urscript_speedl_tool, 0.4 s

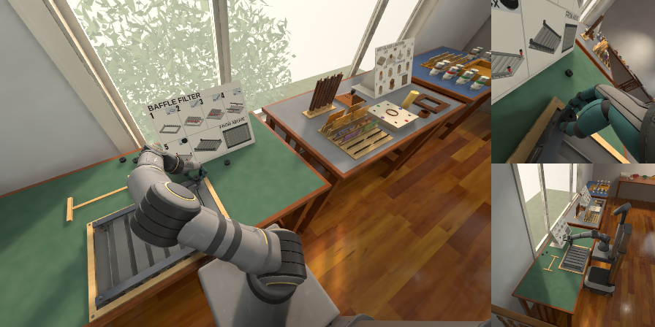R -198 601 439, 0 100 0, 90 0 44, 20, tips 12 22 105, 21 53 106, 6 56 105. Base. Camera 651, 0 76 65, 100 0 0

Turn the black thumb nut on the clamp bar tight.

speedl(in_tool([-0.001, 0.000, 0.000, 0.00, 0.01, 0.09]), a=5)
rq_move(176)
set_thumb([0.000, -0.019, 0.003])
set_index([0.003, 0.016, 0.003])
set_middle([0.001, 0.016, 0.004])
set_base([0.000, 0.000, 0.000])
